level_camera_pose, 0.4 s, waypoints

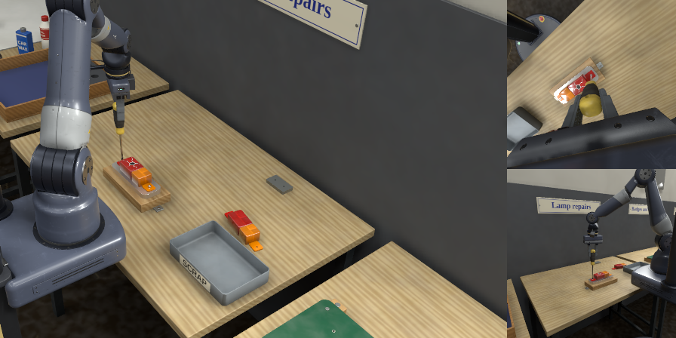R -315 912 1540, 0 100 1, -33 -1 94, 31. Base. Camera 1136, 4 57 82, 100 -8 0
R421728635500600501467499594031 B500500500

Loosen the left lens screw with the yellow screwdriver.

R421728634499600501404499528022
